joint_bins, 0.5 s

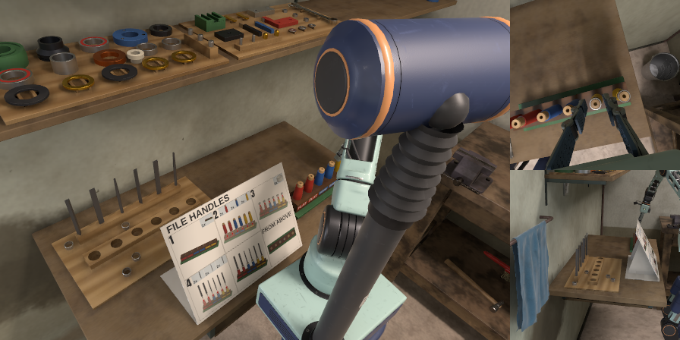R joints 49 47 -16 82 33 51 -86, 399 -489 138, 25 4 -97, 11 -99 -1, 38. Torso joints 418. Base. Camera -199 480 942, 57 -50 -65, -60 -80 9

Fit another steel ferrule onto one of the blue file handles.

108 120 127 134 125 124 147 71 128 128 128 128
